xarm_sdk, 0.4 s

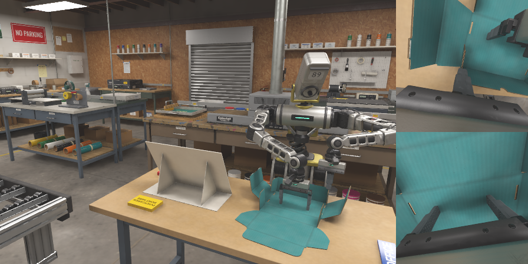R 497 22 15, 1 0 -100, -10 -100 0, 110. L 404 160 90, 17 -3 -99, -14 -99 0, 0. Base. Camera 1744 100 638, -89 -40 -23, -41 91 0
right.set_servo_cartesian([496.8, 21.6, 14.8, -180.0, -0.6, -5.6])
right.set_gripper_position(848)
left.set_servo_cartesian([404.4, 160.0, 90.0, 179.7, -9.9, -8.1])
left.set_gripper_position(0)
base.move(0.0, 0.0, 0.0)

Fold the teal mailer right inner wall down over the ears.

right.set_servo_cartesian([495.5, 21.3, 0.8, -180.0, -0.2, -5.2])
right.set_gripper_position(850)
left.set_servo_cartesian([428.1, 157.1, 81.0, 179.9, -11.7, -8.2])
base.move(-0.1, 0.0, 0.0)
